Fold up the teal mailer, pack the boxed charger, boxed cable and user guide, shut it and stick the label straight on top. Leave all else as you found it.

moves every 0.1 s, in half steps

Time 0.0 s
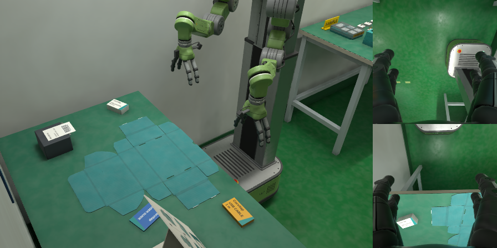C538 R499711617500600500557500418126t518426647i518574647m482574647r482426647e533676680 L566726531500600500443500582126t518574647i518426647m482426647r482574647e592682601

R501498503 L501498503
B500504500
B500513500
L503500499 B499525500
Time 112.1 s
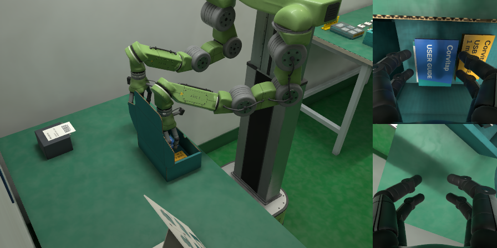C538 R452724571500600500462500407040t518472647i518528646m482528646r482473646e512687611 L480741533500600500554500416076t518546646i518454647m482454646r482546647e555695541

L502482501
L502454501
L502430501
L503416499
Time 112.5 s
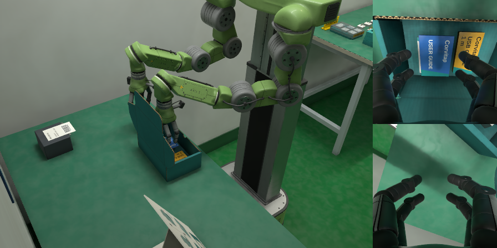C538 R452724571500600500462500407040t518472647i518528647m482528646r482473647e512687611 L480731533500600500554500416076t518546646i518454647m482454646r482546647e554690541

L503430499
L502466501
L502492501
hold
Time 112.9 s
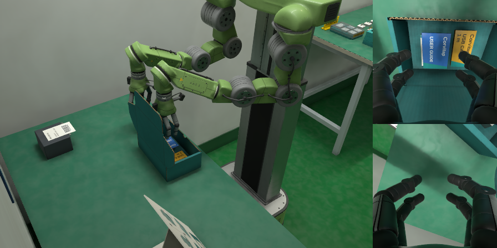C538 R452724571500600500462500407040t518472647i518528647m482528646r482473647e512687611 L480724533500600500554500416076t518546646i518454647m482454646r482546647e553684541

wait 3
R503498499 L504500501
hold
hold
R503498499
hold
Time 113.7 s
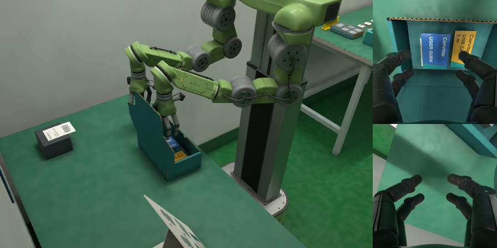C538 R452724571500600500462500407040t518472647i518528647m482528646r482473647e512687611 L480724533500600500554500416076t518546646i518454647m482454646r482546647e554684541

B499500500
B492502500
B479504500
B464507500
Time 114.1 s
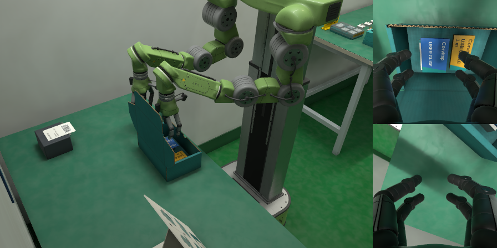C538 R456725573501600500462501407040t518472647i518528647m482528646r482473647e516687613 L484725535501600501554500416076t518546646i518454647m482454646r482546647e558684542

B452510501
B445511501
B443511501
B447510500
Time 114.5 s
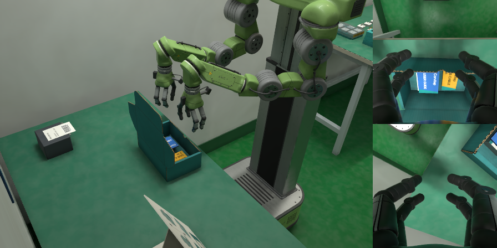C538 R481723583500600500463500407040t518472647i518528647m482528646r482473647e538687622 L509724545499600500555500416076t518546646i518454647m482454646r482546647e579684551

B455509500
B467507500
B482504501
hold
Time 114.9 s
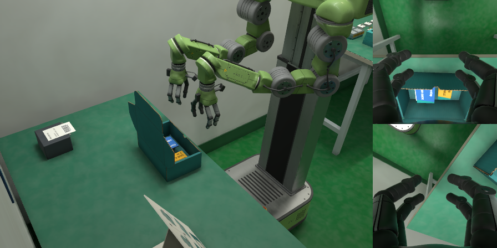C538 R492723587500600500463500407040t518472647i518528647m482528646r482473647e551687627 L520724550499600500555500416076t518546646i518454647m482454646r482546647e592684557

hold
hold
hold
hold
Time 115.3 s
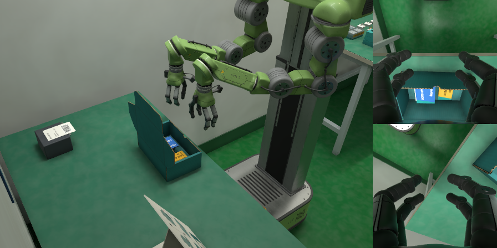C538 R490724586500600500463500407040t518472647i518528647m482528646r482473647e551687627 L518724549500600500555500416076t518546646i518454647m482454646r482546647e592684557

hold
hold
hold
hold
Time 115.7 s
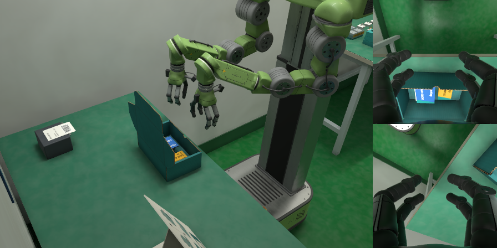C538 R491724587500600500463500407040t518472647i518528647m482528646r482473647e551687627 L519724549500600500555500416076t518546646i518454647m482454646r482546647e593684557

hold
R475472486492514495500 L490468453509466504500t500494500i500506500m500506500r500494500
R448446473486528488500e435452475 L479438405519432508500t500489500i500511500m500511500r500489500e473464449
R435434465484534485500 L472426382524420511500t500488500i500512500m500512500r500488500
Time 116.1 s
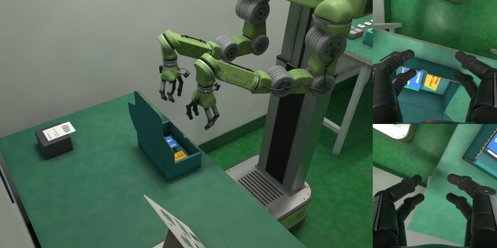C538 R484717583506600493451497413040t518472647i518528647m482528646r482473647e544682625 L515716537495600509578509438061t518538646i518461647m482461647r482539647e590679552

R435438465484534485500 L471430380524420511500t500488500i500512500m500512500r500488500
R436436466483536486500 L473428384523420513500t500497500i500505500m500505500r500495500
R440434468482536488500 L477428392522422510500t500487498i500519496m500519496r500481496
R440432471482534488500e464472493 L480432399524428506500t500497500i500504500m500503500r500496500e476450434
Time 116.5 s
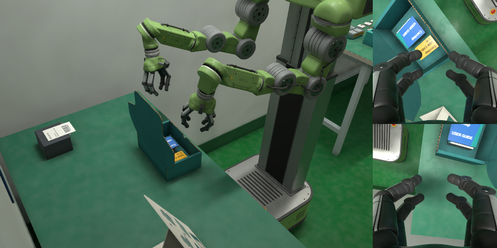C538 R470703574514597479429495430040t518472647i518528647m482528646r482473647e529667621 L509701512480596519598521495034t518526646i518476645m482476645r482524645e586668538

R439434470482534488500e464490493 L478436402528434501500t500492499i500511498m500511498r500489498e469454427
R435436467481534485500e461492494 L477442404530440498500t500503501i500495502m500495502r500505502e467456423
R433436463482534484500 L477444406530442498500e469460423
R435436465482534484500 L478444409530442498500t500504501e472466422
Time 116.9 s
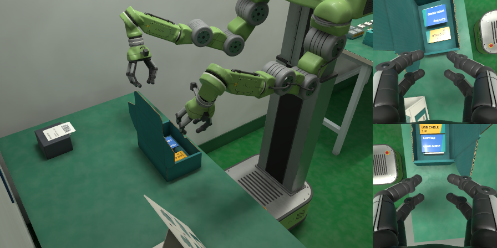C538 R456690567517591463413496450040t518472647i518528647m482528646r482473647e515660618 L503688492471591530589515543037t518527646i518474647m482473647r482526647e579657522

R438436467482536488500e467476495 L481442409530442498500r500503500e478462424
R440438471482536488500e474494500 L482444410530442498500i500499500e483458427
R443440470483532486500e468492498 L484446418529444500500e489456436
R464460481488520492500 L490466450516464501500
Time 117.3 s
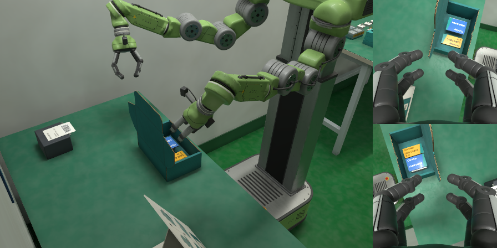C538 R443677559515584448404501473040t518472647i518528647m482528646r482473647e503652617 L499677473460584535565499576039t518528647i518472647m482472647r482528646e576647506

R487486494 L495488485
L501498503499498502500
hold
hold
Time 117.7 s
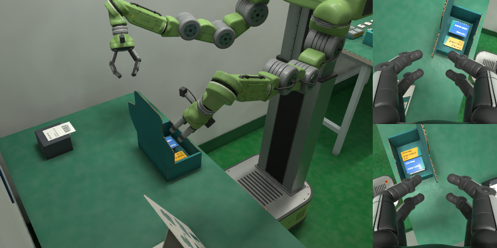C538 R442677559514584448403500474040t518472647i518528647m482528646r482473647e502651617 L498676472458584535563499578039t518528647i518472647m482472647r482528646e576646505

hold
hold
L502500504
hold
hold
